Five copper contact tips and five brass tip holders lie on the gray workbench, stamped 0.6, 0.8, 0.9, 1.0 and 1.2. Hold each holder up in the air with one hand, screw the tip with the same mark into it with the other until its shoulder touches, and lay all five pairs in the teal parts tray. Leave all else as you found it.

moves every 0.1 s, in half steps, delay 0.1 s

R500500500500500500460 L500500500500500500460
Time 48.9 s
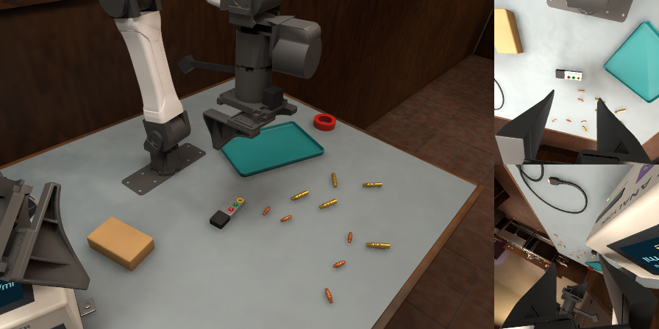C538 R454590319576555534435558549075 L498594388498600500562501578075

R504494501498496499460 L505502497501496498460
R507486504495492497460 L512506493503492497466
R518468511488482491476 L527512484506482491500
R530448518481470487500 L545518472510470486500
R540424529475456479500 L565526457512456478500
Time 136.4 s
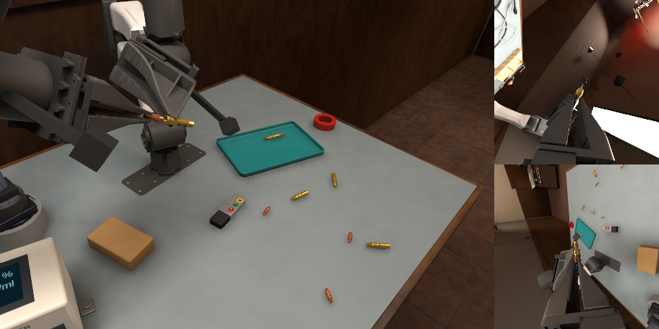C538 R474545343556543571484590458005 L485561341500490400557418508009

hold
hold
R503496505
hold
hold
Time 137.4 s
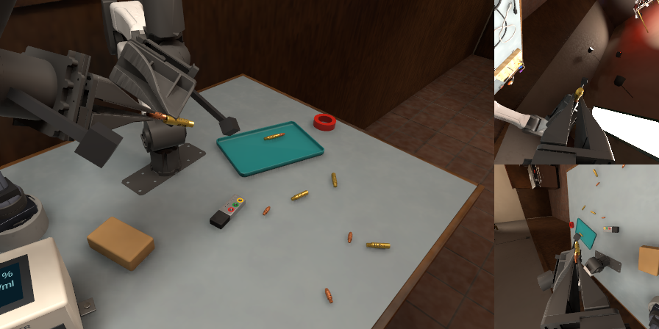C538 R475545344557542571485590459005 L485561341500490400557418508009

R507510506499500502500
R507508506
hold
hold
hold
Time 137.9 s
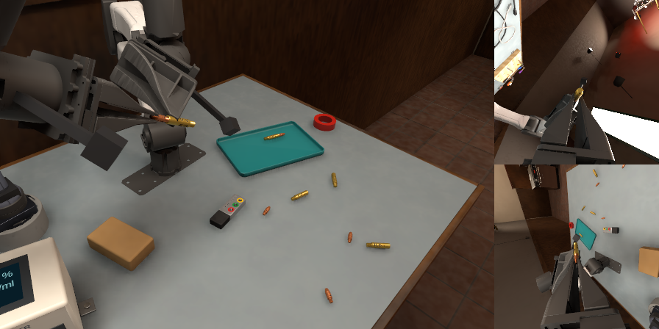C538 R475546344557543571485590458005 L485561341501491400557418508009

hold
hold
R505508505510506511500
R506508508524514525500
R506508508549528548500
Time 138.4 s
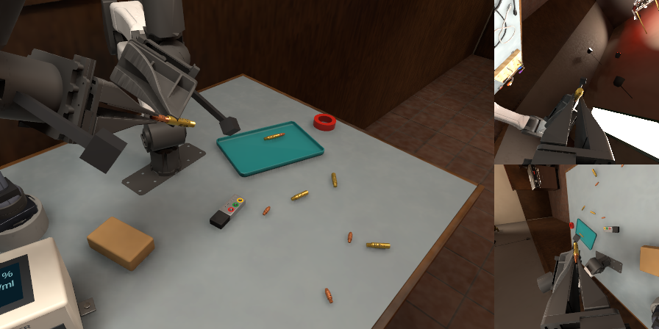C538 R476546344557542571481590461005 L485561341501491400557418508009

R506508510571540568500
R503508511586550581500 L496490499
R501506513591552586500
R501506513593552587500
R503504513595552587500
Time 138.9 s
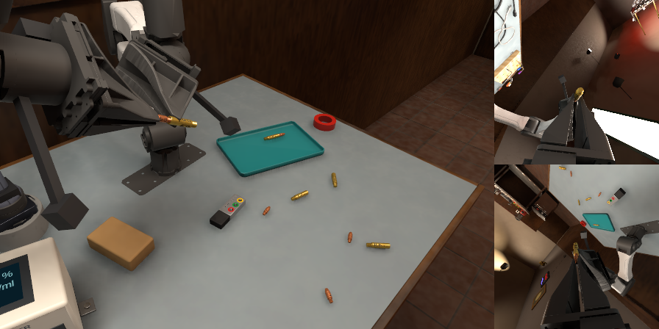C538 R476547344562532572435572524005 L485562341502491400557419508009

R502504515595550587500
R502502515595550587500
R502502515595550585500
R503500513595550585500
R503500511595550585500
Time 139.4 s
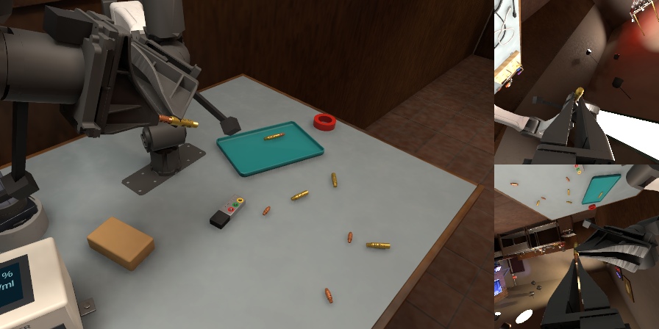C538 R476547344572527564437487577005 L486562341502491400557419509009

R503500511595550585500
R504498509595552585500
R504498507594552583500
R504498507595552585500
R504500507596552583500
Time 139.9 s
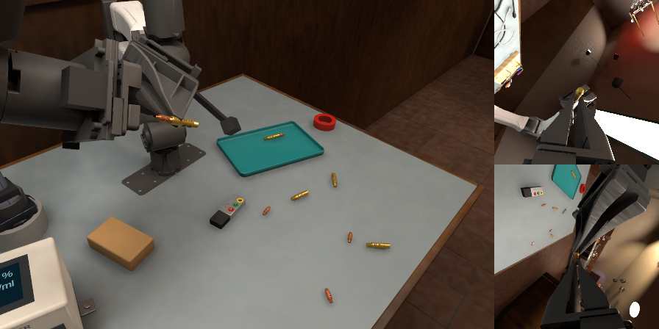C538 R476546344578533553500415553005 L486562341503491400557419509009

R503500505595552585500
R501500502592552582500
R501502502573542567500
R500502500552530547500
R500502500529516524500
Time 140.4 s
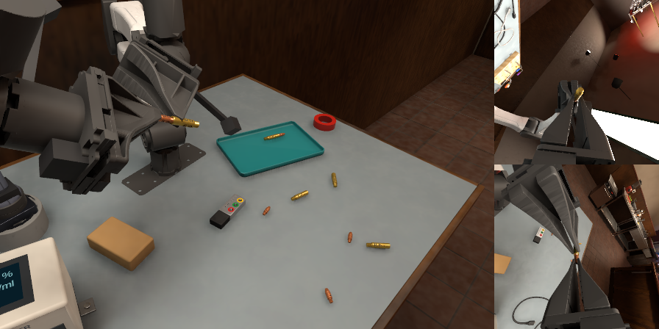C538 R476546345574545550559421484005 L486562341503491400557419509009

hold
hold
hold
hold
hold
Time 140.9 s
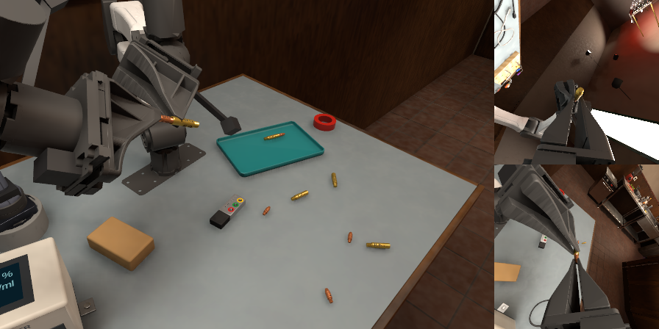C538 R476546344573545551563427475005 L486562341503491400557419509009

hold
R501502502480488482514
R503502505457474460500
R502502509432460437500
R504498507418450420500
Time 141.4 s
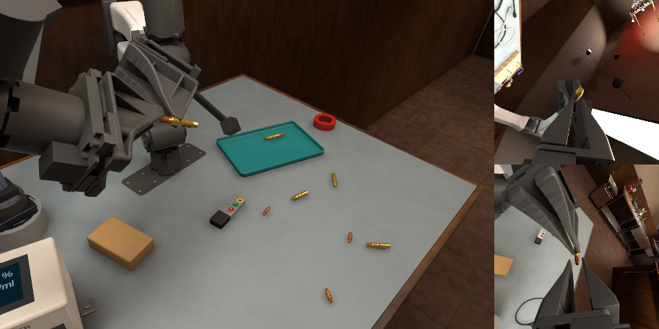C538 R476547345575543551554416492019 L486562341502491400558419509009

R505498503408446411500
R502498507406444409500
R501498502404446409500
R501498502404444409500
R503498505404444409500
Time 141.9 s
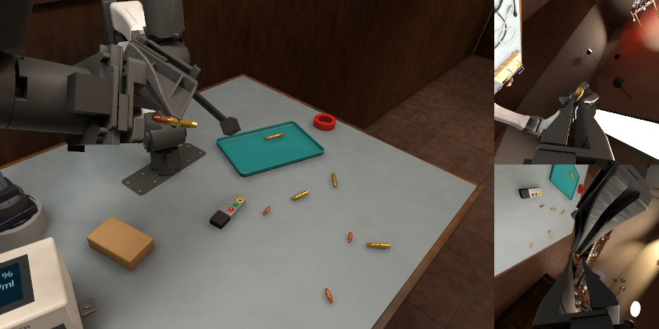C538 R477547345577530556485423562019 L485562341501491400558419508009

R503498505404444409500
R503500505404444409500
R501500502404444409500
R501498502404444409500
R499496502404444409500
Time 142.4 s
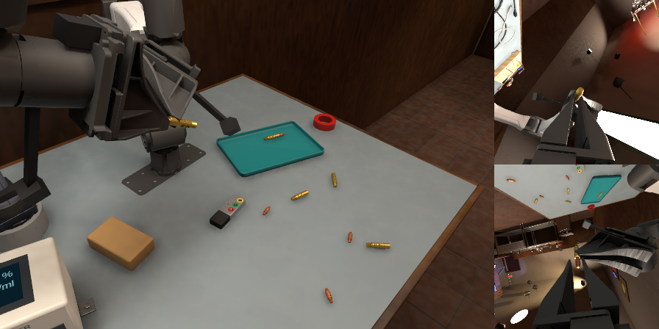C538 R477548346569525568428509569019 L485562341501491400558419508009

R498498499402444408500
R498500499404444409500
R498502499402444408500
R498502501404444410500
R498502501414450419500
